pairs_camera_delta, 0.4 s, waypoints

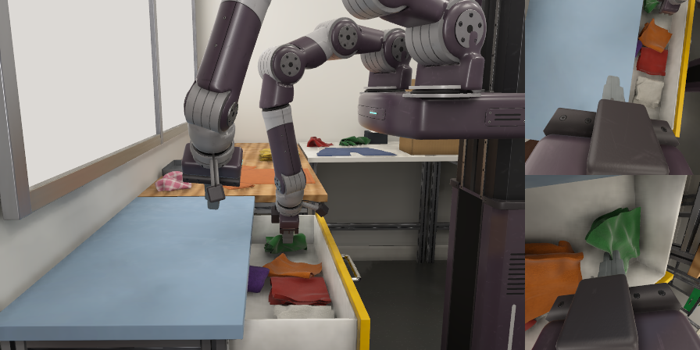R 70 175 1232, 1 73 68, 0 -68 73, 3. L -89 45 808, -7 64 76, 100 8 2, 0. Base. Camera 1136, -1 -98 -19

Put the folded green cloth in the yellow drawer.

R: position x=+1 y=+22 z=-13 rotation rx=-1.5 ry=-0.1 rz=+0.5 grip=-3 | L: position x=+0 y=+0 z=+0 grip=+1 | base forward=+0 left=+0 turn_left=+0.0
